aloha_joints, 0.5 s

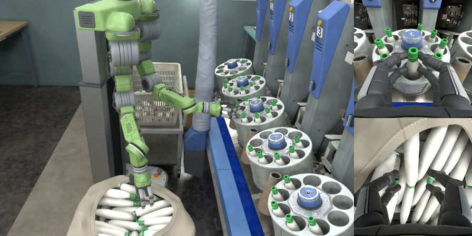R joints 63 -53 63 74 29 -87 22, 218 -432 613, 14 -13 -98, 47 -86 18, 58, tips 19 -37 146, 18 37 147, -18 37 147, -18 -37 147. L joints -38 -25 50 66 82 57 -21, 596 33 858, 98 19 -8, 19 -98 0, 13, tips 19 14 146, 18 -15 145, -18 -18 146, -18 17 146. Torso joints 607. Base. Camera 464 -1323 1566, -12 86 -50, 99 15 3
[-0.664, -0.431, 0.881, 1.150, 1.431, 1.000, -0.371, 0.10, 0.019, 0.014, 0.146, 0.018, -0.015, 0.145, -0.018, -0.018, 0.146, -0.018, 0.017, 0.146, 1.102, -0.932, 1.095, 1.287, 0.511, -1.515, 0.391, 0.46, 0.019, -0.037, 0.146, 0.018, 0.037, 0.147, -0.018, 0.037, 0.147, -0.018, -0.037, 0.147, 0.607, 0.000, 0.000, 0.000]

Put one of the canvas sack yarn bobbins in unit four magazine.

[-0.665, -0.426, 0.879, 1.145, 1.429, 1.001, -0.372, 0.14, 0.019, 0.017, 0.146, 0.018, -0.018, 0.146, -0.018, -0.021, 0.147, -0.018, 0.019, 0.146, 1.108, -0.676, 1.012, 0.987, 0.595, -1.584, 0.414, 0.34, 0.019, -0.030, 0.146, 0.018, 0.029, 0.146, -0.018, 0.030, 0.147, -0.018, -0.030, 0.147, 0.607, 0.000, 0.000, 0.000]
